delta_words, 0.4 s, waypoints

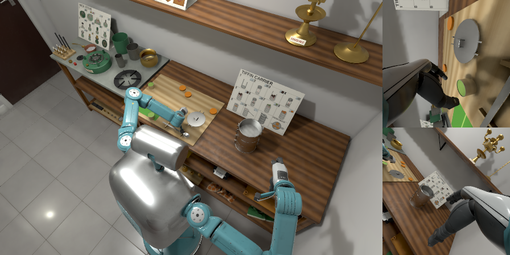R 285 878 349, 7 96 25, 24 -26 93, 96, tips 15 -12 123, 21 106 124, 4 106 125. L -149 1211 930, -50 73 46, -67 1 -74, 38, tips 15 -10 125, 15 -83 125, 6 -44 75. Base. Camera 1296, -4 83 56, 100 5 0

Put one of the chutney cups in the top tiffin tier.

R right 1 L left 6 down 3 away 5 tipleft 1 close 1t500501500i500500500m500500500 B500500500
